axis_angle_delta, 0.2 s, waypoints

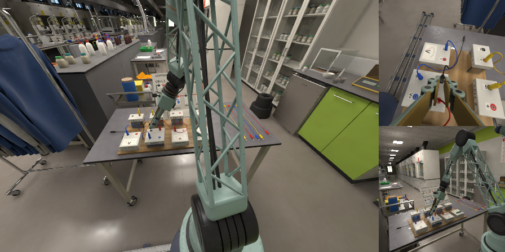R 610 -236 135, 37 37 -85, 71 -71 0, 12. Base. Camera 31 141 645, 46 -62 -63, -80 -60 0

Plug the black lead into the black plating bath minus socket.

position: 0.0 0.0 -0.9; rotation: 0.58 -0.76 -0.30 0.2; gripper: 0.0
base: 0.0 0.0 0.0
